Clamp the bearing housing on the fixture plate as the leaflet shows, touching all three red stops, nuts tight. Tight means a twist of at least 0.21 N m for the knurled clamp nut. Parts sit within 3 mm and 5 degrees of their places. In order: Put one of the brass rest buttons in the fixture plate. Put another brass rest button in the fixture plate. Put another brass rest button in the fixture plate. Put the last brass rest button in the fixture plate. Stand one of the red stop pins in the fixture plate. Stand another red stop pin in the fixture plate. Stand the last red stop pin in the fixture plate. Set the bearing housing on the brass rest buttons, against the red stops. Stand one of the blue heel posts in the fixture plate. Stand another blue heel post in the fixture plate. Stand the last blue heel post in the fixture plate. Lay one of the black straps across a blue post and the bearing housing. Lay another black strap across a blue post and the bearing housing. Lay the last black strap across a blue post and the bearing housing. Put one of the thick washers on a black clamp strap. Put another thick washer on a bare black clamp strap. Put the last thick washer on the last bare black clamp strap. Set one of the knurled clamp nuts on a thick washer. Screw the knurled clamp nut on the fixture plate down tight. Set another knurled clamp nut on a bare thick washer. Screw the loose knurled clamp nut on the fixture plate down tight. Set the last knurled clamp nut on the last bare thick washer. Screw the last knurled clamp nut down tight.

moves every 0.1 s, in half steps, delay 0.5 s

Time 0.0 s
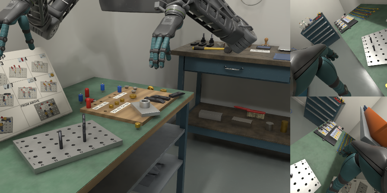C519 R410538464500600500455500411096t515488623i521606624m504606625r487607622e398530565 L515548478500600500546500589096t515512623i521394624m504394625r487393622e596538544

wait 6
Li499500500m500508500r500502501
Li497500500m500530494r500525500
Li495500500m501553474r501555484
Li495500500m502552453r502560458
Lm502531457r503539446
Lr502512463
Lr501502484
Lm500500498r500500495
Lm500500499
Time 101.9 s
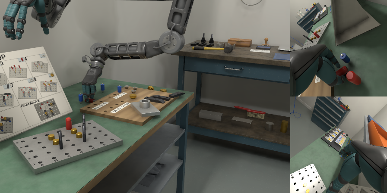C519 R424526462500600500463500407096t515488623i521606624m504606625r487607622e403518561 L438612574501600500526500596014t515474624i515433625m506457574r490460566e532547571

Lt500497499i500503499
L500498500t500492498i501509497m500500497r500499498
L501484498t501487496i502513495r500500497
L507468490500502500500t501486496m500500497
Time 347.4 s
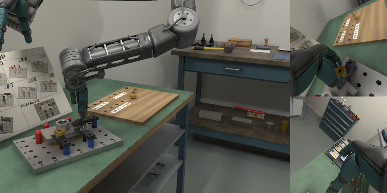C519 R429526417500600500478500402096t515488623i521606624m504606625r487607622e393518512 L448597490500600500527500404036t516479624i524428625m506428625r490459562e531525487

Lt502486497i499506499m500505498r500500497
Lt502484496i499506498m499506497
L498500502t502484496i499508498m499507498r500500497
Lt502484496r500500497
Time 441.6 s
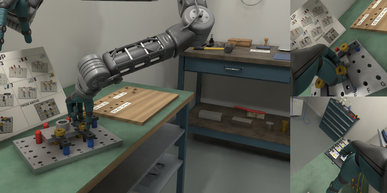C519 R429526417500600500478500402096t515488623i521606624m504606625r487607622e393518512 L452598468499600500566500424023t519473624i524433626m506437625r490457555e542523485

L500496498500506500500r500501505
L500494500500510500500t499499500r500501505
L500484502500512500500r500501504
L500468502500512500500
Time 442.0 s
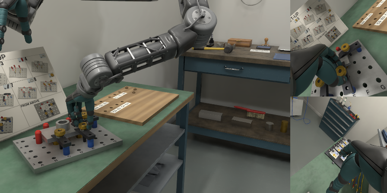C519 R429526417500600500478500403096t515488623i521606624m504606625r487607622e393518512 L452597468499600500569500428036t519479624i523427626m506429625r490458557e543523486

L502440504500504500500
L511418509500494500500
L534420530500484500500
L555438552500478500500e598480514
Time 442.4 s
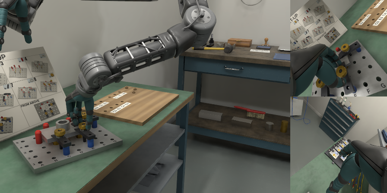C519 R429526417500600500478500403096t515488623i521606624m504606625r487607622e393518512 L452597468499600500566500425041t515481624i523425626m506425625r490459564e543523485

L571460570502478500500
L576474573502478500500
L578480575500478500500
L578480575500478500500
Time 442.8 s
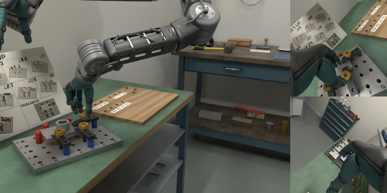C519 R429526417500600500478500403096t515488623i521606624m504606625r487607622e393518512 L453585469499600499563500423041t515481624i523425626m506425625r490460566e547520483

L573482570500478502500
L566484562502480502500
L551488550502486500500
L534492534500490500500
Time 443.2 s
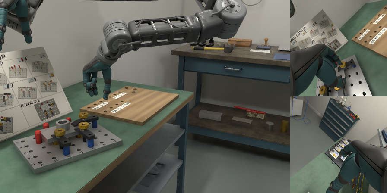C519 R429526417500600500478500402096t515488623i521606624m504606625r487607622e393518512 L467575481499600499575500434041t515481624i523425626m506425625r490460566e568516489

L516496516
hold
hold
hold
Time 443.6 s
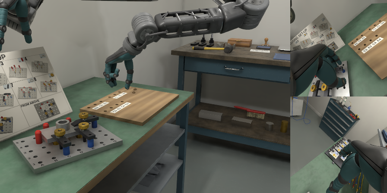C519 R429526417500600500478500402096t515488623i521606624m504606625r487607622e393518512 L482571496498600499585501447041t515481624i523425626m506425625r490460566e588509500

hold
hold
hold
hold
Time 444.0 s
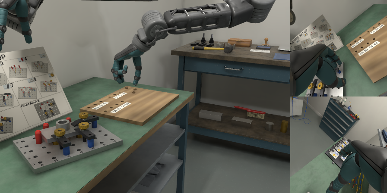C519 R429526417500600500478500403096t515488623i521606624m504606625r487607622e393518512 L487570501498600499587501451041t515481624i523425626m506425625r490460566e594505504

hold
hold
hold
hold
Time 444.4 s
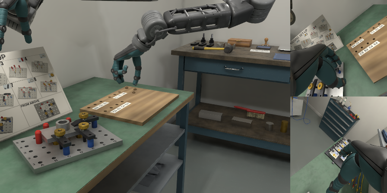C519 R429526417500600500478500403096t515488623i521606624m504606625r487607622e393518512 L487570500498600499587501450041t515481624i523425626m506425625r490460566e593506504

hold
hold
hold
hold
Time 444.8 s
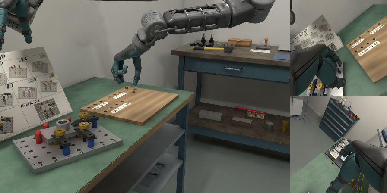C519 R429526417500600500478500403096t515488623i521606624m504606625r487607622e393518512 L487570500499600499587501450041t515481624i523425626m506425625r490460566e593506504

done
